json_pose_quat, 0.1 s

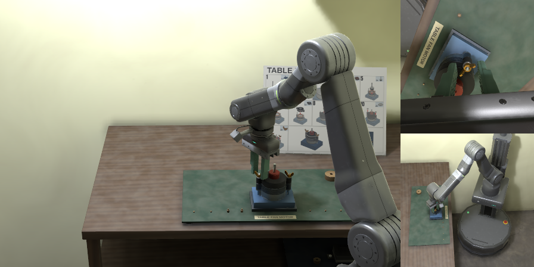R 441 -333 970, 0 0 -100, 84 -54 0, 31. Camera 20 1298 1965, 31 -83 -46, -94 -35 0
{"arm": {"position": [0.441, -0.333, 0.970], "rotation": [0.001, 0.878, 0.478, 0.001], "gripper": 0.031}}

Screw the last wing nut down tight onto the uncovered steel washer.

{"arm": {"position": [0.442, -0.333, 0.970], "rotation": [0.003, 0.748, 0.663, -0.002]}}
